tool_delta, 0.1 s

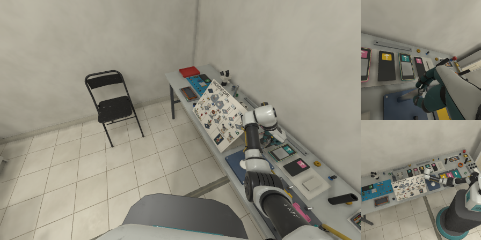R 478 617 378, 0 100 0, 96 0 -29, 19, tips 16 31 125, 24 65 125, 5 66 125, -10 43 56, -22 42 51. Base. Camera 783, 0 76 65, 100 0 0

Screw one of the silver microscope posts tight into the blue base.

R499500500500500441498t500500500i500500500m500498500r500499500l500500500 B500500500
